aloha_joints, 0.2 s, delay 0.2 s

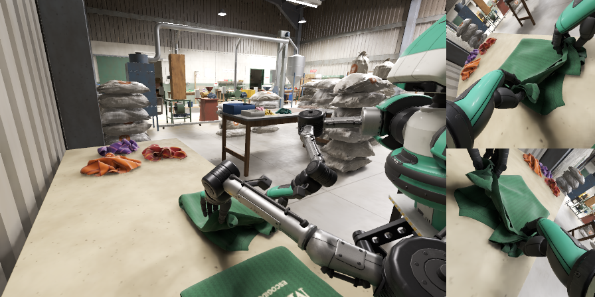R joints 94 10 -105 107 46 -99 122, 439 47 848, 8 -2 -100, 93 -37 8, 3, tips 18 53 121, 21 72 125, 4 70 125, -13 66 121, -28 69 109. L joints 64 47 -51 85 91 -67 -40, 575 176 891, 3 -6 -100, -42 91 -6, 1, tips 17 -53 121, 21 -71 124, 4 -67 125, -12 -66 121, -28 -68 109. Torso joints 227. Base. Camera 411 680 1268, 29 -91 -29, -95 -31 1
[1.115, 0.820, -0.892, 1.490, 1.589, -1.170, -0.695, 0.01, 0.017, -0.053, 0.121, 0.021, -0.071, 0.124, 0.004, -0.067, 0.125, -0.012, -0.066, 0.121, -0.028, -0.068, 0.109, 1.642, 0.172, -1.829, 1.872, 0.798, -1.721, 2.132, 0.03, 0.018, 0.053, 0.121, 0.021, 0.072, 0.125, 0.004, 0.070, 0.125, -0.013, 0.066, 0.121, -0.028, 0.069, 0.109, 0.227, 0.000, 0.000, 0.000]

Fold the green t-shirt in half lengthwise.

[1.074, 0.842, -0.926, 1.518, 1.588, -1.105, -0.704, 0.00, 0.020, -0.078, 0.104, 0.020, -0.054, 0.120, 0.004, -0.057, 0.122, -0.012, -0.066, 0.121, -0.028, -0.068, 0.109, 1.643, 0.189, -1.829, 1.901, 0.797, -1.731, 2.141, 0.00, 0.020, 0.079, 0.104, 0.021, 0.054, 0.120, 0.005, 0.061, 0.122, -0.013, 0.065, 0.121, -0.028, 0.070, 0.109, 0.226, 0.000, 0.000, 0.000]
